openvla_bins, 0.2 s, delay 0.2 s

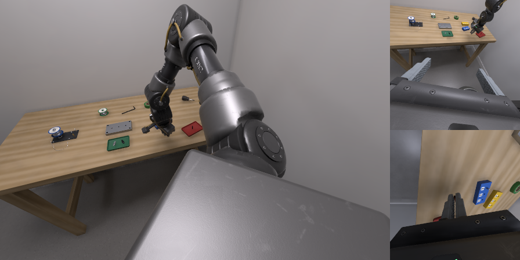R -159 12 812, -11 40 91, -74 -65 19, 5. L -370 218 217, 8 -18 98, 100 6 -7, 110. Camera 626, 0 -72 -69

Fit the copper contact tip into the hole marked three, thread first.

131 122 127 132 130 156 0 128 128 128 128 128 128 255
